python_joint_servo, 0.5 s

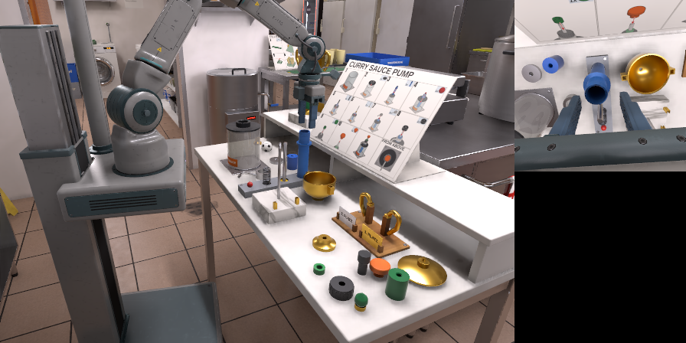R joints -33 31 -31 100 19 54 -19, 562 87 215, 0 0 -100, 23 -97 0, 51. Torso joints 495. Base. Camera 212 -935 527, 17 90 -41, 98 -18 0
arm.servo_j([-0.575, 0.542, -0.543, 1.747, 0.338, 0.950, -0.339])
arm.gripper.move(0.051)
torso.move(0.495)
base.move(0.000, 0.000, 0.000)

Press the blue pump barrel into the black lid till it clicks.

arm.servo_j([-0.589, 0.583, -0.546, 1.777, 0.380, 0.890, -0.361])
